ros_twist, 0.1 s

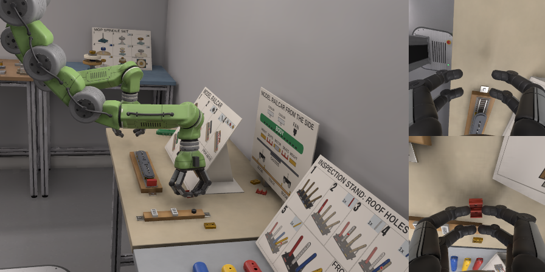R 576 -375 27, 5 -26 -97, 98 18 0, 17, tips 18 -17 130, 18 16 131, -18 9 128, -18 -9 128. L 437 106 58, 1 2 -100, 99 14 1, 46, tips 18 31 131, 18 -31 131, -18 -31 131, -18 31 130. Base. Camera 209 -1606 681, 29 90 -33, 96 -27 9

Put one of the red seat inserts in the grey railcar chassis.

right_twist: {linear: {x: -0.167, y: 0.123, z: 0.088}, angular: {x: -0.01, y: -0.02, z: -0.18}}
right_gripper: {position: 0.001}
right_thumb: {thumb_x: 0.000, thumb_y: 0.000, thumb_z: 0.000}
right_index: {index_x: 0.000, index_y: 0.000, index_z: 0.000}
right_middle: {middle_x: 0.000, middle_y: 0.011, middle_z: 0.006}
right_ring: {ring_x: 0.000, ring_y: -0.011, ring_z: 0.007}
left_twist: {linear: {x: 0.000, y: 0.000, z: 0.000}, angular: {x: 0.00, y: 0.00, z: 0.00}}
left_gripper: {position: 0.046}
left_thumb: {thumb_x: 0.000, thumb_y: 0.000, thumb_z: 0.000}
left_index: {index_x: 0.000, index_y: 0.000, index_z: 0.000}
left_middle: {middle_x: 0.000, middle_y: 0.000, middle_z: 0.000}
left_ring: {ring_x: 0.000, ring_y: 0.000, ring_z: 0.000}
cmd_vel: {linear: {x: 0.000, y: 0.000}, angular: {z: 0.00}}
